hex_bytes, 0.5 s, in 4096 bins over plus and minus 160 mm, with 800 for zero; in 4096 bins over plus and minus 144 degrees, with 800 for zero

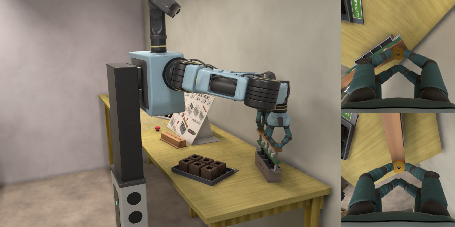R 401 444 1213, 0 100 0, 99 0 -15, 18, tips 18 -15 130, 19 19 131, -19 5 125, -19 -4 125. L 422 444 1463, 0 100 0, 55 0 84, 18, tips 19 16 130, 19 -18 130, -19 -4 126, -19 5 126. Base. Camera 622, -1 24 97, 100 4 0

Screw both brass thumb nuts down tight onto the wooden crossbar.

82177E8027FE8029BFF908008008008008008008008008008008008008227878027FC8029ACF84800800800800800800800800800800800800800800800
